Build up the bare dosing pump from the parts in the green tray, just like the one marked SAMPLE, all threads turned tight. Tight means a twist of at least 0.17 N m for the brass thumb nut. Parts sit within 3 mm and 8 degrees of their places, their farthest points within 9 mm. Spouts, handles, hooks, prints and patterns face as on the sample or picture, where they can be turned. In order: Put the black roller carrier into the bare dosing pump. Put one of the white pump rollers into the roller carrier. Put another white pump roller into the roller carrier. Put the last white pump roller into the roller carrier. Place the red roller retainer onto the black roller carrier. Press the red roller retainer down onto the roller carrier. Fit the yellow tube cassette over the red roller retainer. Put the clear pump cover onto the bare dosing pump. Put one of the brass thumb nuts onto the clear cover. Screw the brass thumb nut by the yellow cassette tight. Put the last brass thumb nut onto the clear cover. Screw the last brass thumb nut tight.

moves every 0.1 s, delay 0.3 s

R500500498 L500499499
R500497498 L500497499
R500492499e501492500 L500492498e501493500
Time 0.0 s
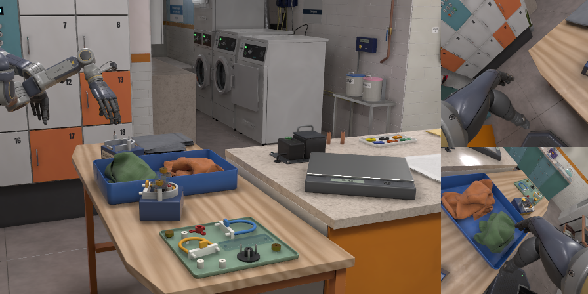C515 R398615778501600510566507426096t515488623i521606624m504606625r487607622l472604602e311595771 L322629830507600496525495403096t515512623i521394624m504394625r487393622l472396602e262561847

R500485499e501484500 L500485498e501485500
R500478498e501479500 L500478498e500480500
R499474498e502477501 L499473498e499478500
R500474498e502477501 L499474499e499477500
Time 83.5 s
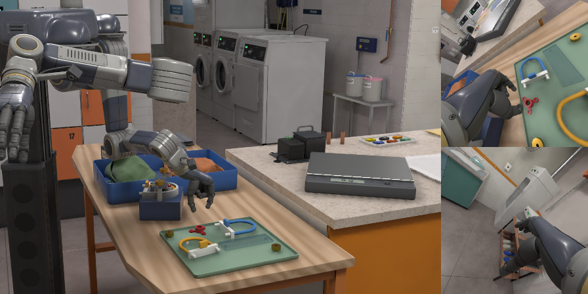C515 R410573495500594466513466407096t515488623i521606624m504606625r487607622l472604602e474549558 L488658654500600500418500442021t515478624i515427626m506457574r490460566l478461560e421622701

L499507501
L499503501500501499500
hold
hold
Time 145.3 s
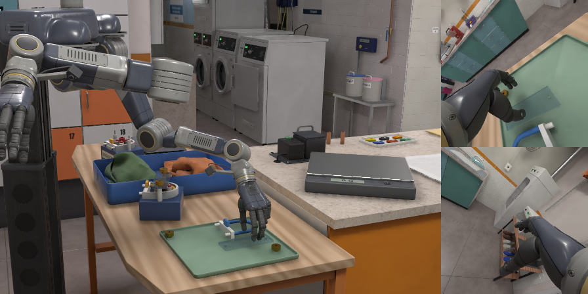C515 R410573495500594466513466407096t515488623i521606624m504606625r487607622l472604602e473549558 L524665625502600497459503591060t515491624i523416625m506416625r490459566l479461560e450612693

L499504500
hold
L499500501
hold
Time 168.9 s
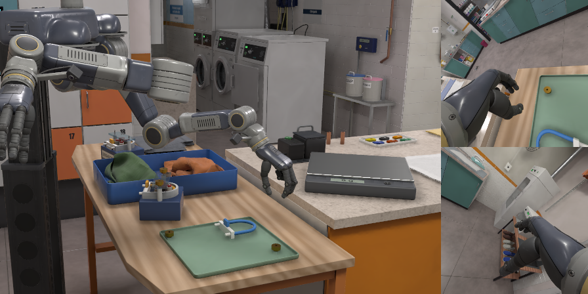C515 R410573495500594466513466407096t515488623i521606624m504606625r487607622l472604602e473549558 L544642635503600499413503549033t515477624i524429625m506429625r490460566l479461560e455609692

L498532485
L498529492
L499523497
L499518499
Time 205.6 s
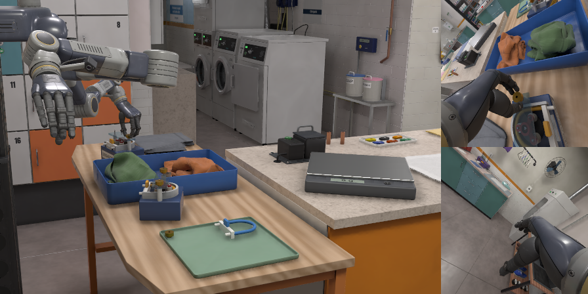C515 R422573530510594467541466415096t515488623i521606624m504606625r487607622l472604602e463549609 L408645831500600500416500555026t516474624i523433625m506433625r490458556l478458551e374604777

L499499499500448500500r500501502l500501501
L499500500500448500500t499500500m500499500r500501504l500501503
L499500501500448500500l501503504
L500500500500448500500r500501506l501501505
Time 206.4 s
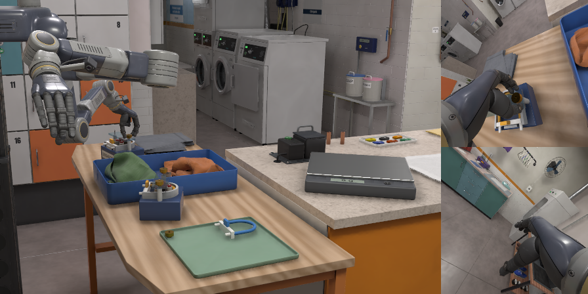C515 R422573530510594467541466415096t515488623i521606624m504606625r487607622l472604602e463549609 L408645830499600499442499419031t515476625i523430625m506430625r490459562l479461556e371621744

L500500501500448500500
L500501500500447500500
L499500500499447500500e533486523
L499500500499447500500
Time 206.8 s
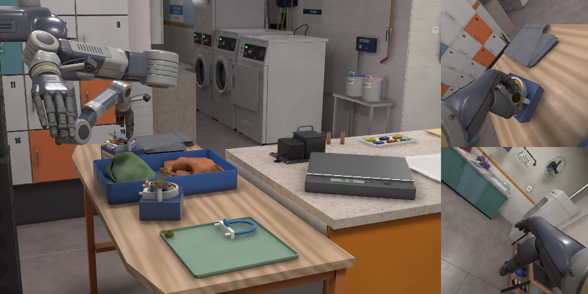C515 R422573530510594468541466415096t515488623i521606624m504606625r487607622l472604602e463549609 L408644831500600500514500401032t515476625i523430625m506429626r490460566l479461559e373621740

L498500500499447500500
L499500500499448500500
L499499500499453500500
L499499499500462500500
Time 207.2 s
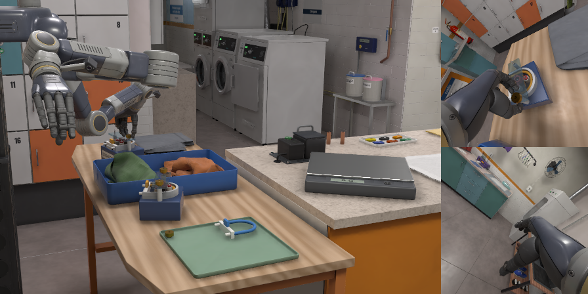C515 R422573530510594468541466415096t515488623i521606624m504606625r487607622l472604602e463549609 L408645831500600500581500441032t515476625i523430625m506429626r490460566l479461559e387615748

L498499499500476500500
hold
hold
L499499500500500500500
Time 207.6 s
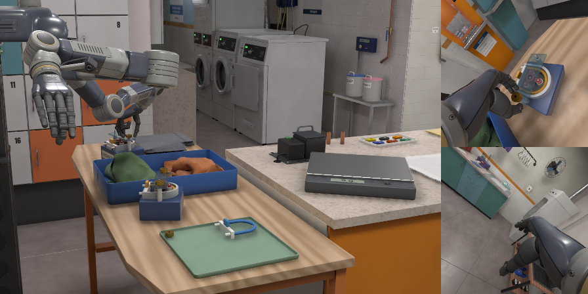C515 R422573530510594467541466415096t515488623i521606624m504606625r487607622l472604602e463549609 L408645831500600500600500500032t515476625i523430625m506429626r490460566l479461559e400603760

hold
L499500500t500498500i501502500m500502500
Lt500489500i501510500m500511500
L499500500500501500500t500488500i500512500m500512500
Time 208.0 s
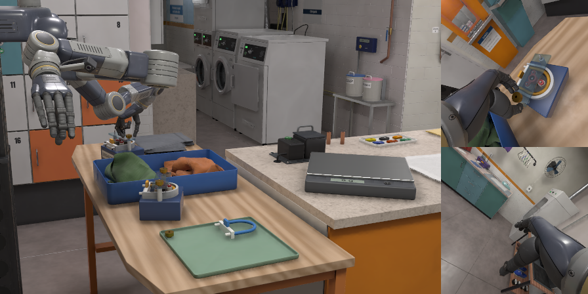C515 R422573530510594468541466415096t515488623i521606624m504606625r487607622l472604602e463549609 L408644831500600500600500504032t515476625i523430625m506429626r490460566l479461559e401602762

Lt500496499i499502499m500502499
L499500500500502500500t501493497i499501498m500503497r500500498l500500498
L499500500500505500500t501487495i499503498m500505496r500500497
L499499500500509500500t501490497i499503499m500504498r500500497l501500497
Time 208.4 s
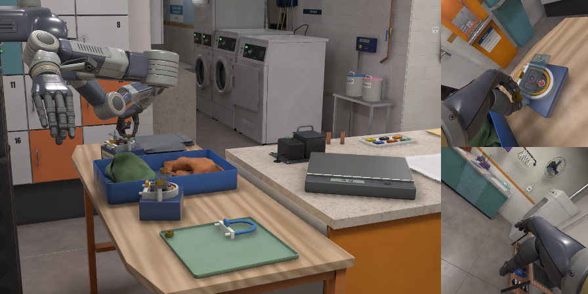C515 R422573530510594468541466415096t515488623i521606624m504606625r487607622l472604602e463549609 L408644831500600500600500504020t515471625i524437626m506436627r490460566l479461559e401602762

L499499500500523499500t500493498r500500497
L499499500500540499500r500500497l501499498
L499499500500550500500r500500497l501499498
L499499500500552500500r500500497l500500498
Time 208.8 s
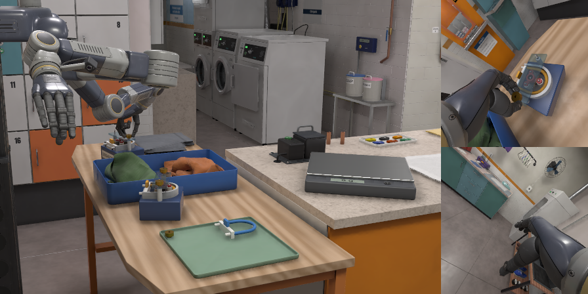C515 R422573530510594467541466415096t515488623i521606624m504606625r487607622l472604602e463549609 L408645831500600500600500492020t515470624i523436625m506435625r490460563l479461557e400603760

L499499500500552500500t500491498l500500498
L499499500500552500500t500489497i500503499m500505498r500499497l500500498
L499499500500553500500i500504499l500499498
L499500500500553500500t500489497m500506498
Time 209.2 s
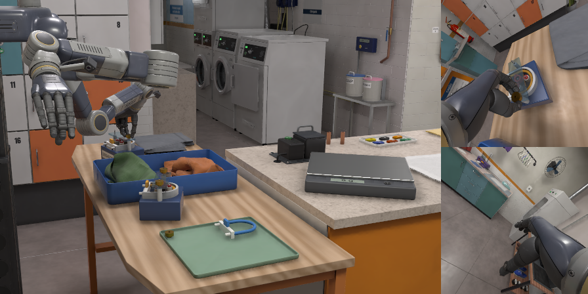C515 R422573530510594468541466415096t515488623i521606624m504606625r487607622l472604602e463549609 L408645830500600499569499427020t515470624i523436625m506435625r490460560l479460554e388615749

L500500500501552500500t500488497r499499499l500499499
L500499500501550499500l500499499
L499499501500550499500
L500500501500551500500r500499499
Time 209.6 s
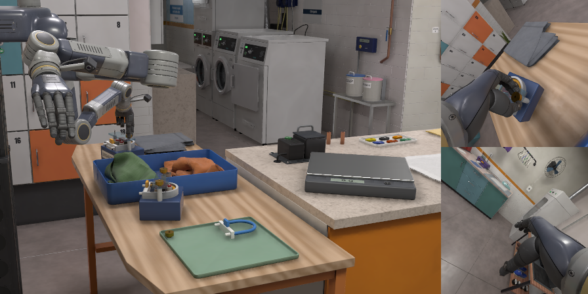C515 R422573530510594468541466415096t515488623i521606624m504606625r487607622l472604602e463549609 L408645830499600499496499400019t515470624i524437625m506435625r490459557l479459552e373621740

L500500501500551500500
L500500500500552499500
L500500500500553499500
L500500500499553500500
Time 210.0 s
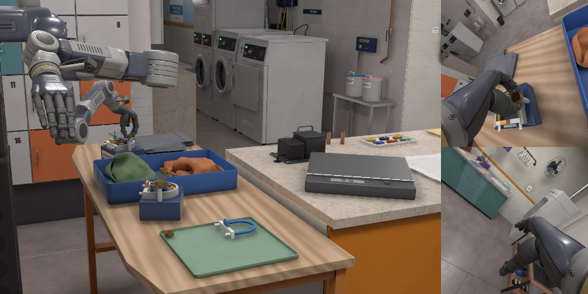C515 R422573530510594468541466415096t515488623i521606624m504606625r487607622l472604602e463549609 L408645830499600500429499430019t515470624i524437624m506436625r490458556l478458551e371621743

L501499500499554500500
L501499500499554500500
L500499500499549500500
L500499499499541500500t497487496i500502500m500504499r500499500
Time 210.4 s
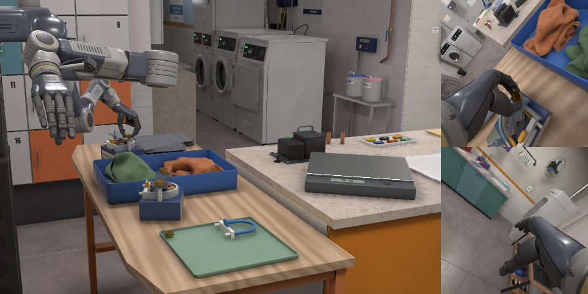C515 R422573530510594468541466415096t515488623i521606624m504606625r487607622l472604602e463549609 L408645830500600501400500500019t516470624i524437624m506436625r490458556l478458551e373615759

L500499499500528500500
hold
L500499499499503501500
L501499499499501501500
